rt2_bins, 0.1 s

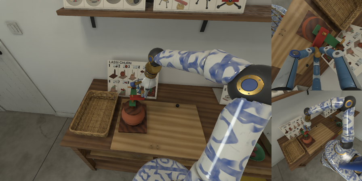R 515 166 306, 11 20 -97, 98 12 13, 14, tips 0 -14 147, 12 8 147, -15 7 148. Base. Camera 21 158 826, 70 7 -71, 9 -100 0

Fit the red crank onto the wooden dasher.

0 127 128 128 128 128 122 255 128 128 128 128 128 128 128 128 128 128 128 128
